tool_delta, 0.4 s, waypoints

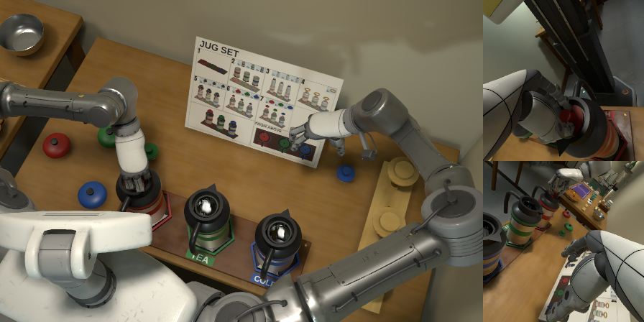R 179 1219 591, 0 100 0, -97 0 25, 96, tips 9 -5 134, 26 107 136, 7 107 136, -11 44 72. L -269 1283 545, 0 100 1, -26 0 97, 17, tips 16 -33 134, 26 -66 135, 7 -65 134, -11 -47 60. Base. Camera 1528, 0 91 42, 100 0 0

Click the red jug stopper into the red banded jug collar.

R500500499500500500501t500500500i500499500m500500500r500500499 L501500498500500500504t499503500i500497500m500497500r500500500 B500500500
